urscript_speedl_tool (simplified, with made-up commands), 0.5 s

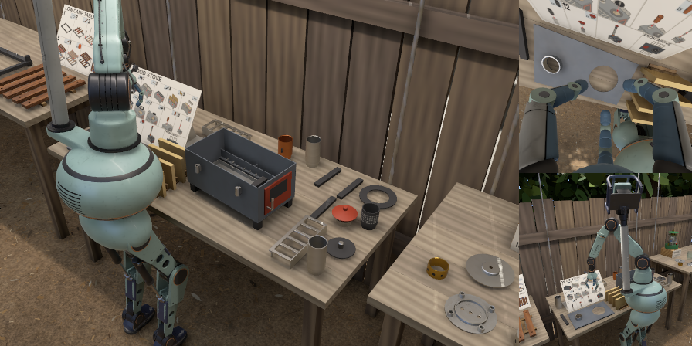R -521 1007 1882, 1 100 1, 63 0 -77, 59, tips 0 -38 146, 33 19 147, -33 19 147. Base. Camera 1902, 0 58 81, 100 0 0

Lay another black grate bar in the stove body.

speedl(in_tool([-0.064, -0.276, 0.056, 0.00, -0.01, -0.19]), a=5)
rq_move(148)
set_thumb([0.000, 0.000, 0.000])
set_index([0.000, 0.000, 0.000])
set_middle([0.000, 0.000, 0.000])
set_base([0.000, 0.000, 0.000])
